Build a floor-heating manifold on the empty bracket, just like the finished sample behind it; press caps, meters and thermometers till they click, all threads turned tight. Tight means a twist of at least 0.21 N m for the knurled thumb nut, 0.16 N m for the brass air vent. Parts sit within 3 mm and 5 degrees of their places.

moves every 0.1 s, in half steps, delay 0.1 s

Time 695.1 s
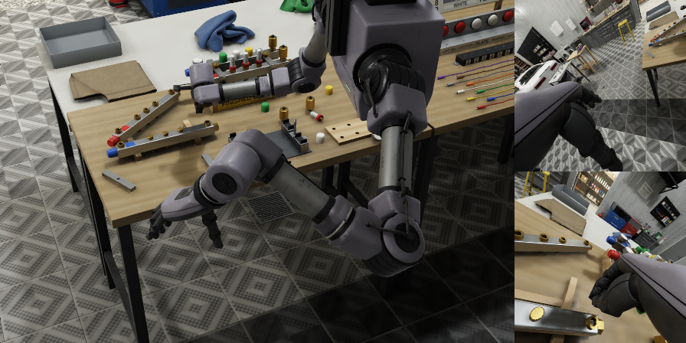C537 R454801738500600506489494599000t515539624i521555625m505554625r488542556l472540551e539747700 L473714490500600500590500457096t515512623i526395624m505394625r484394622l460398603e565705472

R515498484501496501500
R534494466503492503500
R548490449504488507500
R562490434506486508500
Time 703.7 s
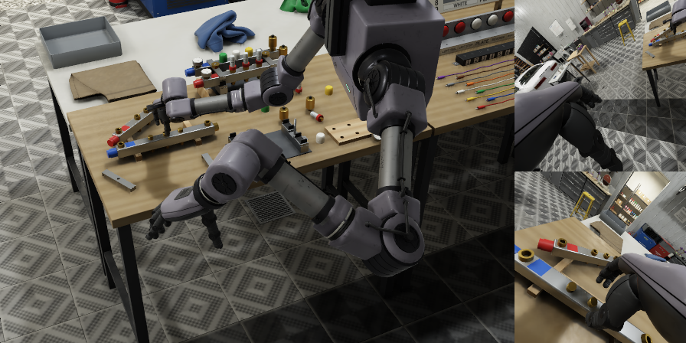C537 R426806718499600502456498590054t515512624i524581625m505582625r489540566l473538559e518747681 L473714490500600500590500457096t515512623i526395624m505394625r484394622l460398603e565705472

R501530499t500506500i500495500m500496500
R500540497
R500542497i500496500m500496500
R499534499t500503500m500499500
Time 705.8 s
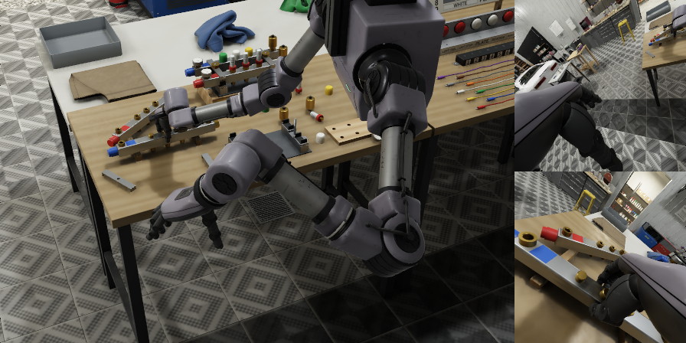C537 R427813717499600502456498590028t515526624i522569625m505569625r489540559l473538554e517747679 L473714490500600500590500457096t515512623i526395624m505394625r484394622l460398603e565705472

R497450500
R499468501r500501498l500501498
R499484501
hold
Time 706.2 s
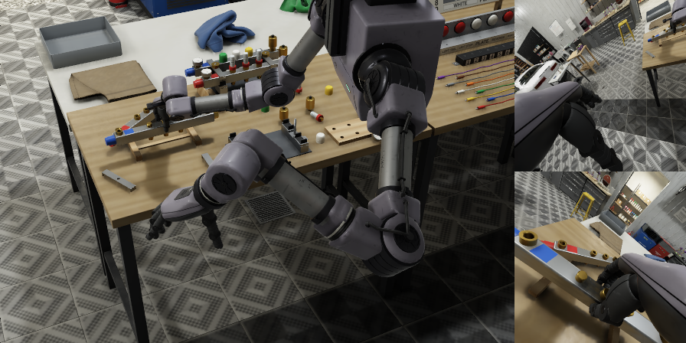C537 R427804717499600502456498590028t515526624i522569625m505569625r488541557l473539552e519747681 L473714490500600500590500457096t515512623i526395624m505394625r484394622l460398603e565705472

Ri499483495r500501499l500501499
hold
hold
hold
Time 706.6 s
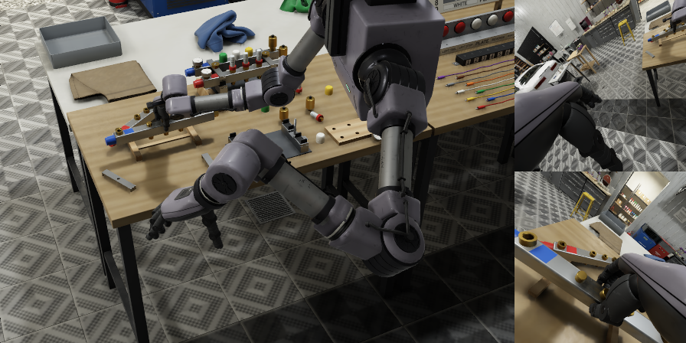C537 R427803717499600502456498590028t515526624i522569625m505569625r488543556l472540551e519747681 L473714490500600500590500457096t515512623i526395624m505394625r484394622l460398603e565705472

hold
R497496503
hold
R497494503
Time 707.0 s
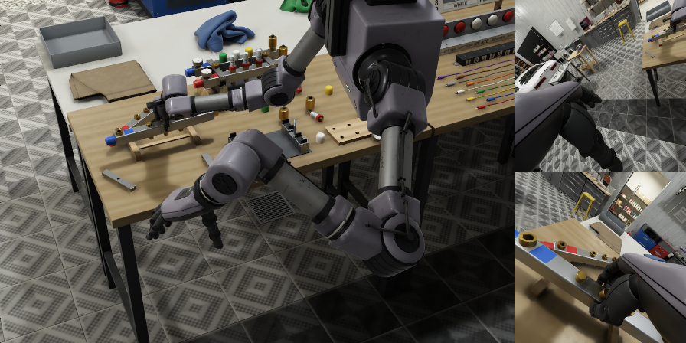C537 R427803717499600502456498590028t515526624i522569625m505569625r488543555l472540551e519747681 L473714490500600500590500457096t515512623i526395624m505394625r484394622l460398603e565705472

hold
hold
B497502495
B490509482
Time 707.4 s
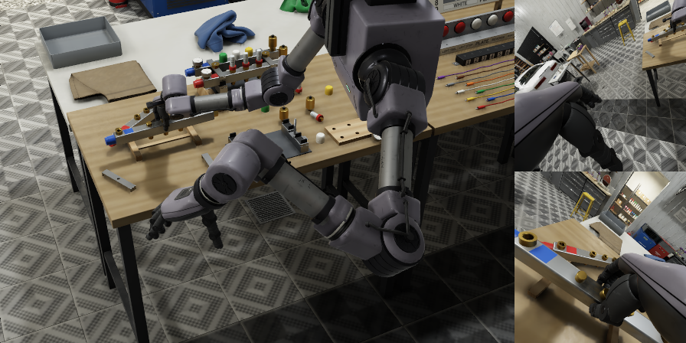C537 R426803717499600502456498590028t515526624i522569625m505569625r488543555l472540551e519747682 L473714490500600500590500457096t515512623i526395624m505394625r484394622l460398603e565705472

B480518464
B471527448
B466531439
B466532439
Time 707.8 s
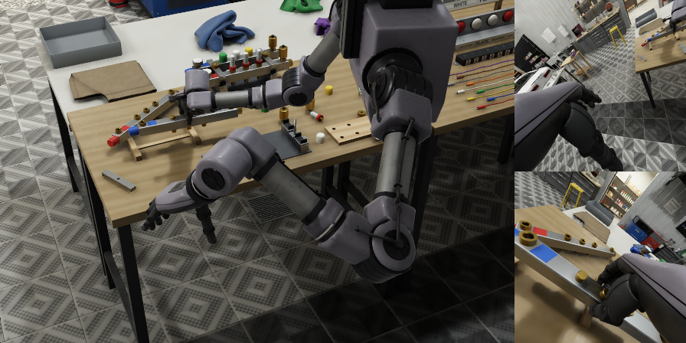C537 R450803727499600502467498594028t515526624i522569625m505569625r488543555l472540551e534747681 L471714496500600500585500447096t515512623i526395624m505394625r484394622l460398603e560705469

B470528445
B477521459
B487511477
hold
